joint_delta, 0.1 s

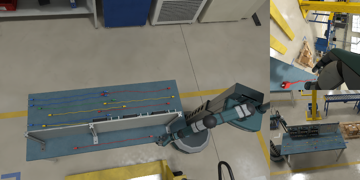R joints 50 80 89 -51 -66, 453 -500 962, -4 -81 -59, 100 -5 0, 17, tips 15 24 124, 15 69 125, 7 44 74. Torso joints 936. Base. Camera 847 -782 2802, -38 -4 -92, -38 92 11

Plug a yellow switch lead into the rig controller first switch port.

R504506487516494501t500500500i500500500m500499500 B500500500
